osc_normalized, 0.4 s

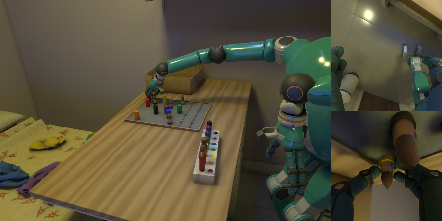R 702 -547 816, 28 -48 -83, 86 51 -1, 20, tips 0 -19 146, 12 19 147, -12 18 147. L 375 378 955, 0 0 -100, 0 -100 0, 126, tips 0 75 145, 12 -74 147, -12 -74 147. Camera 707 899 1411, -5 -90 -44, -100 8 -4

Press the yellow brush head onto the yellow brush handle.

[-0.004, 0.019, 0.176, 0.000, 0.000, 0.014, 0.99, 0.000, 0.045, -0.017, 0.000, -0.033, -0.011, 0.000, -0.050, -0.010, 0.000, 0.000, 0.000, 0.000, 0.000, 0.000, -1.00, 0.000, 0.000, 0.000, 0.000, 0.000, 0.000, 0.000, 0.000, 0.000]
